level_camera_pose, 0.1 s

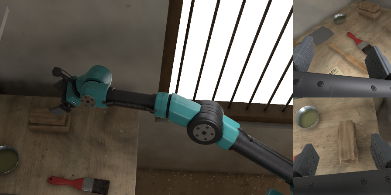R -257 1287 832, -78 62 0, 0 1 100, 94. L -32 1244 418, -79 19 59, 61 41 68, 94. Camera 2360, 4 83 55, 100 -5 0
R436822458422562500500501600094 L492811355421519559561541568094

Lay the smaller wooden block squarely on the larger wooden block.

done
